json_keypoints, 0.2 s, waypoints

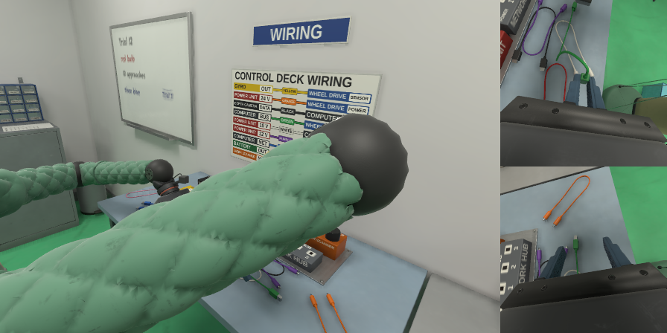R 652 -152 89, 16 -73 -67, -98 -21 0, 70. L 577 98 108, 11 -70 -71, -99 -15 0, 14. Base. Camera 268 -576 587, 60 73 -34, 78 -62 4
{"right": {"points": [633.0, -64.9, 169.8, 695.8, -142.7, 89.6, 607.8, -161.4, 89.3]}, "left": {"points": [563.6, 182.2, 192.8, 559.9, 95.9, 107.8, 593.3, 101.1, 107.8]}, "base": [0.0, 0.0, 0.000]}

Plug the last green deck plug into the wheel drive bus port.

{"right": {"points": [664.3, -81.5, 143.5, 702.0, -168.2, 65.2, 650.6, -175.0, 65.1]}, "left": {"points": [564.1, 181.5, 193.4, 566.8, 96.8, 107.9, 586.5, 99.9, 107.7]}}
